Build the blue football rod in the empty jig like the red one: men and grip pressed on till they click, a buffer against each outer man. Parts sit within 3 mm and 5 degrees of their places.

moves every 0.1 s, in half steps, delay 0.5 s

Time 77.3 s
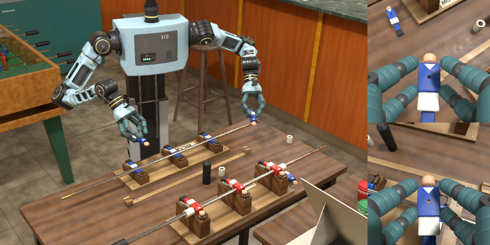C528 R466717634557571458441500420022t519481631i519519631m481519631r481480631e382709703 L583720686503574433400500496022t519519631i519481631m481481631r481520631e585686799

L346504456493474497500e409628374
L341506473491474497500m500516493e395610387
L340510490491472497500e383592401
L342516499492472499500e375578412
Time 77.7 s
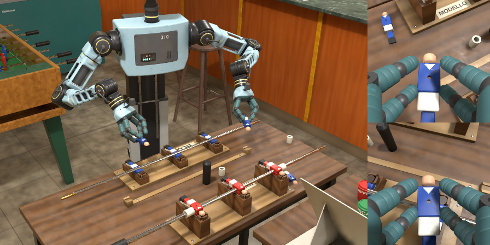C528 R466717633557571458441500420022t519481631i519519631m481519631r481481631e382709703 L573722676512573433401500484022t519519631i519481631m481481631r481520631e590687786

Rr500517494 L343522495492470499500m500517494e351572425
Rr500517493 L345528485491470497500e323564442
L351534475493470497500e305552463
Rm500483493 L361538472493472497500e302532484
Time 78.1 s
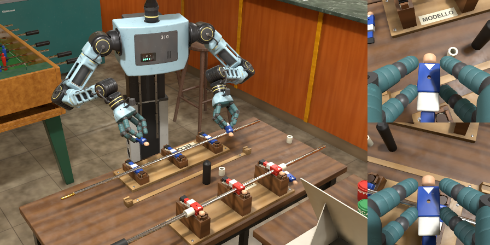C528 R465717634557571458441500420022t519481631i519519631m481519631r481481631e382709703 L551723667523571433405501469022t519519631i519481631m481481631r481519631e578708766

L382544474493476497500e327514500
L409548479495480497500e372500500
L439546486496486499500e424494495
Rr500518494 L466536492498492500500e468494489
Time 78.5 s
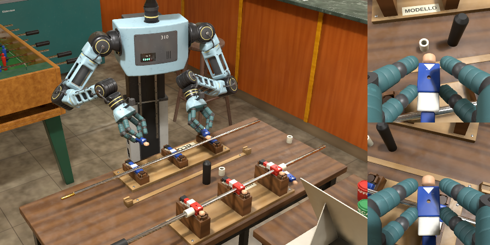C528 R465717634557571458441500420022t519481631i519519631m481519631r481481631e381709703 L527727666534568435412500453022t519519631i519481631m481481631r481519631e556720753

Rr500518494 L485524497e492496491
Rr500518493 Le501498494
hold
Rm500483494 L500502502500500500500m500518494
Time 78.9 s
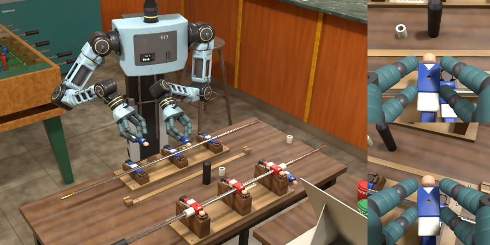C528 R465717633557571458441500420022t519481631i519519631m481519631r481481631e382709703 L507733661545565439420500440022t519519631i519481631m481480631r481519631e527724751

hold
Lr500482493
Lm500518494
hold
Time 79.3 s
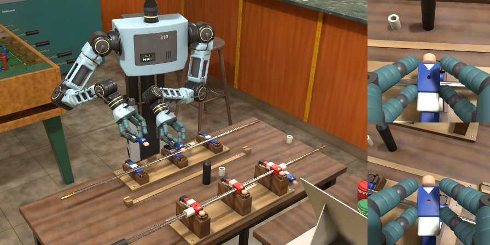C528 R465717633557571458441500420022t519481631i519519631m481519631r481480631e382709703 L502738660548564440422500437022t519519631i519481631m481480631r481519631e523724749

L503498504
L505498503
Rm500482494
hold
Rr500519493
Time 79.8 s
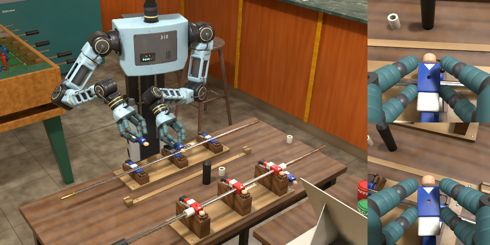C528 R465717633557571458441500420022t519481631i519519631m481519631r481481631e382709703 L502738660548564440422500437022t519519631i519481631m481481631r481519631e523724749

hold
Lr500481493
hold
Rm500482493 L498500502
L493502497498504500500
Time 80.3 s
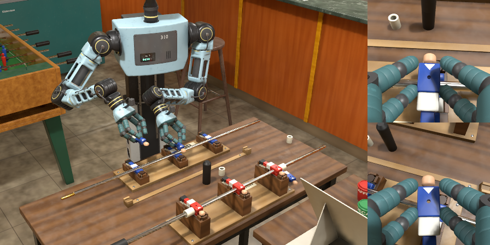C528 R465717633557571458441500420022t519481631i519519631m481519631r481481631e382709703 L503738660548564440422500437022t519519631i519481631m481481631r481519631e524724749

L486506492498506502500
L488508492m500519493
L493512497
L500516500
Rm500481493 L500520502
L502522502
L501520504
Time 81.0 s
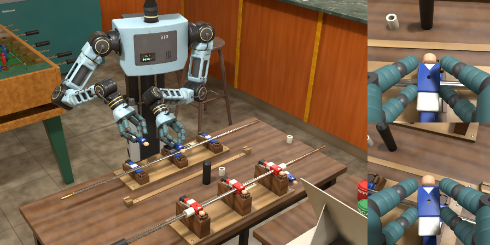C528 R465717633557571458441500420022t519481631i519519631m481520631r481481631e382709703 L502739659547564440421500438022t519519631i519481631m481480631r481519631e523724749

hold
L501506504
hold
hold
